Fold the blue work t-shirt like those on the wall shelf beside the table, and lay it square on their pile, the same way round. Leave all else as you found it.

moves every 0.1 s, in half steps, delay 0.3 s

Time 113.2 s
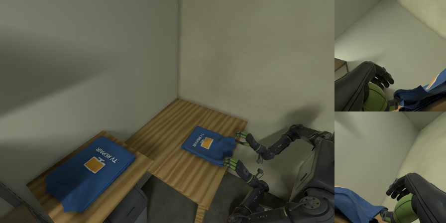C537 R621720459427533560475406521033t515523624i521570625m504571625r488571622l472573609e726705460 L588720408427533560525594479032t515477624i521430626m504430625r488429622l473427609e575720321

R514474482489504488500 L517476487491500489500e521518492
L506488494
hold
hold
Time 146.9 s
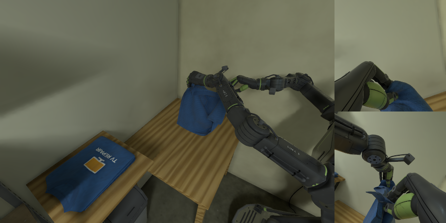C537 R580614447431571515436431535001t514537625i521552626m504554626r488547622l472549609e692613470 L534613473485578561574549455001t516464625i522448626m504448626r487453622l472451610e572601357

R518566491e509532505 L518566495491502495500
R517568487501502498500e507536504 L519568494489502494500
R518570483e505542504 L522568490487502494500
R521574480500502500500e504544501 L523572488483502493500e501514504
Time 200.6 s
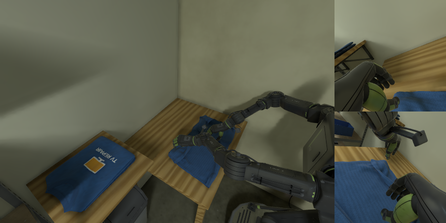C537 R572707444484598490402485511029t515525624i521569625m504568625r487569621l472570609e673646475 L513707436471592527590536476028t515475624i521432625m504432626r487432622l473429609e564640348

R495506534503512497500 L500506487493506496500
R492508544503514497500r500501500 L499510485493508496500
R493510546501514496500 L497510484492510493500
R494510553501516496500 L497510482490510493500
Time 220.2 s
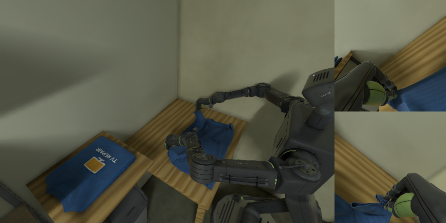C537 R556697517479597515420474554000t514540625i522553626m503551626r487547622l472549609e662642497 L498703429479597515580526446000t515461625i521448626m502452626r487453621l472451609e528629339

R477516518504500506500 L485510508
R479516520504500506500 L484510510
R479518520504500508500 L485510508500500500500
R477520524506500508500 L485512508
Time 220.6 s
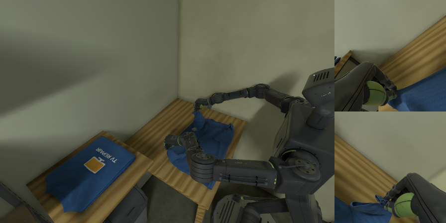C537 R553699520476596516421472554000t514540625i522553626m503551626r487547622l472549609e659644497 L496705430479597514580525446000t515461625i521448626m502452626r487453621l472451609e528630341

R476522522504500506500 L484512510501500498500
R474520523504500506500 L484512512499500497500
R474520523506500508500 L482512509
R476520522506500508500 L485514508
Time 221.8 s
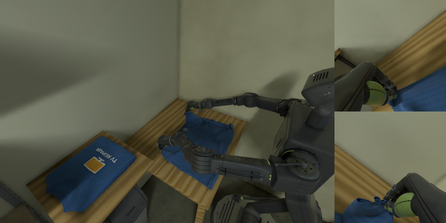C537 R537714536464590525426456550000t514540625i522553626m503551626r487547622l472549609e641657488 L485714438482598512581521445000t515461625i521448626m502451626r487453621l472451609e531636352

hold
L503498499501500498500
hold
hold
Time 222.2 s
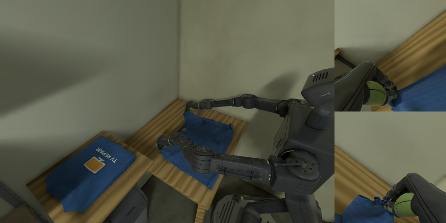C537 R535715538463589525426455550000t514540625i522553626m503551626r487547622l472549609e639658487 L484715438482598512581521445000t515461625i521448626m502451626r487453621l472451609e531637353

hold
hold
R501496498 L501496496
hold
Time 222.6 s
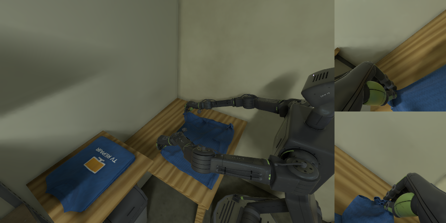C537 R536715538463589526426455550000t514540625i522553626m503551626r487547622l472549609e639658487 L484715439483598512581521445000t515461625i521448626m502451626r487453621l472451609e531637353

hold
hold
R501496496
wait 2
R499500502 L500502500
R496506507501500503500 L497504501
R493508508503500503500 L497506501
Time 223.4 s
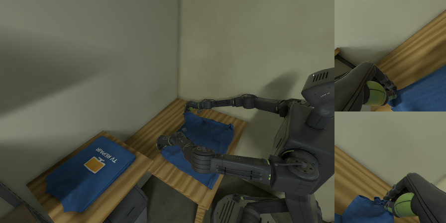C537 R535715538463589526426455550000t514540625i522553626m503551626r487547622l472549609e638658487 L484715438483598512581521445000t515461625i521448626m502451626r487453621l472451609e531637353

R494510511503500503500 L496506501
R495508509 L495506503
R496508507501500503500 L497504503
hold
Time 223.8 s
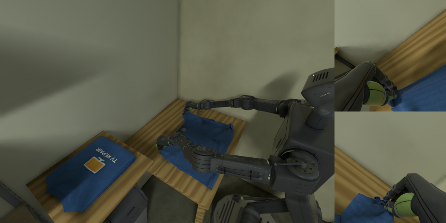C537 R534716540461588526427453549000t514540625i522553626m503551626r487547622l472549609e636659485 L483716439483598512581521445000t515461625i521448626m502451626r487453621l472451609e532638354

hold
hold
hold
L501498496
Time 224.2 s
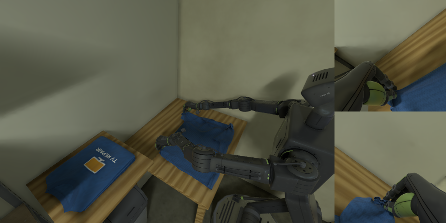C537 R532718542460588527427452549000t514540625i522553626m503551626r487547622l472549609e630660482 L483718440483598512581521445000t515461625i521448626m502451626r487453621l472451609e533639356

hold
R506498496
L501498496
hold
L501498498
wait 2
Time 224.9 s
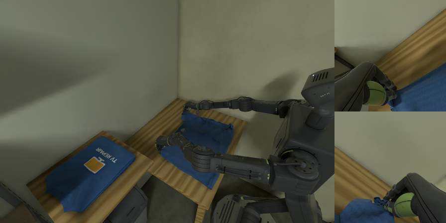C537 R533718542460588527428452549000t514540625i522553626m503551626r487547622l472549609e631660482 L482718440483598512581521445000t515461625i521448626m502451626r487453621l472451609e533639356

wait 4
R504494495e499502502 L501496496e501502504
Re504504508 Le499504502
Re505506510 L503496497e498508499
Re506508513 Le498510499
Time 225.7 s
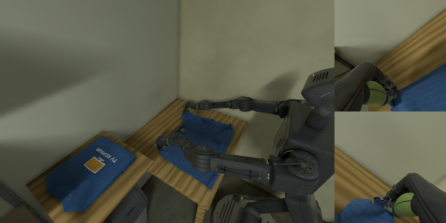C537 R533718542460588527427452549000t514540625i522553626m503551626r487547622l472549609e631660482 L482718440483598512581521445000t515461625i521448626m502451626r487453621l472451609e533640356

Re506510513 Le497512497
R502496494e508512513 Le497516497
Re508510515 Le497516497
Re508512515 Le497516495
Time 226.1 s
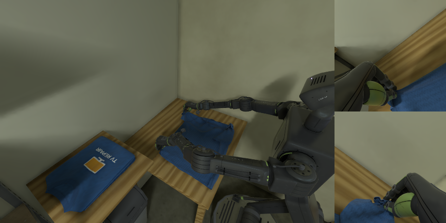C537 R533718542460587527428452549000t514540625i522553626m503551626r487547622l472549609e634661484 L482717440483598512581521445000t515461625i521448626m502451626r487453621l472451609e532640355

Re506512513 Le497516495
Re505512510 Le499518496
R503496497e505512510 Le499518496
Re503514509 Le499518496
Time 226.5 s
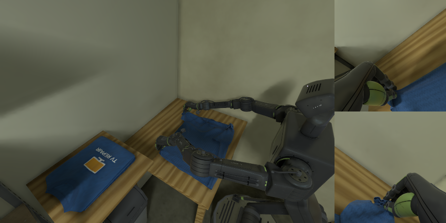C537 R533718542460588527428452549000t514540625i522553626m503551626r487547622l472549609e637664488 L482718440483598512581521445000t515461625i521448626m502451626r487453621l472451609e531643353

Re504514508 Le499520496
Re502512507 L501498496e501518498
Re501510504 Le501516498
Re499510504 Le500516500
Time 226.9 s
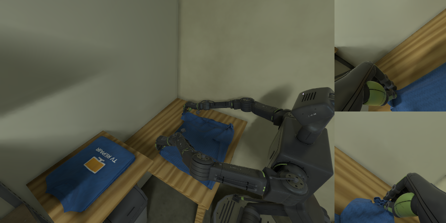C537 R533718542460588527428452549000t514540625i522553626m503551626r487547622l472549609e639667491 L482718440483598512581521445000t515461625i521448626m502451626r487453621l472451609e530647351

R501498498e497510501 L501496498500500500500e502514501
Le502510501
hold
hold
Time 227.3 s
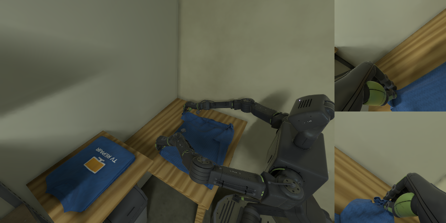C537 R533718542460588527428452549000t514540625i522553626m503551626r487547622l472549609e640670493 L482717440483598512581521445000t515461625i521448626m502451626r487453621l472451609e530650350

R501498496
hold
L503500499
hold
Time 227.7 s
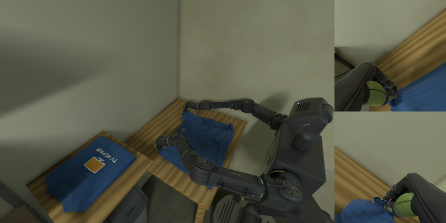C537 R533718542460588527428452549000t514540625i522553626m503551626r487547622l472549609e641671493 L482717440483598512581521445000t515461625i521448626m502451626r487453621l472451609e530651350

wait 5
R503506499501500498500
R502516501499500496500
R500522500497500495500
R498522499497500495500
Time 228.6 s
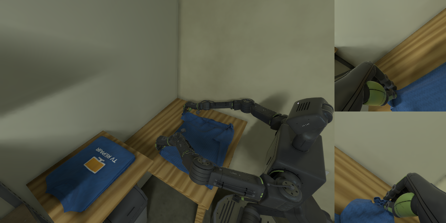C537 R533718542460588527428452549000t514540625i522553626m503551626r487547622l472549609e641671493 L482718440483598512581521445000t515461625i521448626m502451626r487453621l472451609e530651350

R500522500497500495500
R500516500497500495500
R503508499
hold
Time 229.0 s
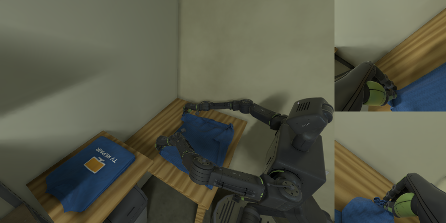C537 R533722542463589526426455550000t514540625i522553626m503551626r487547622l472549609e638671492 L482718440483598512581521445000t515461625i521448626m502451626r487453621l472451609e530651350

hold
hold
hold
hold
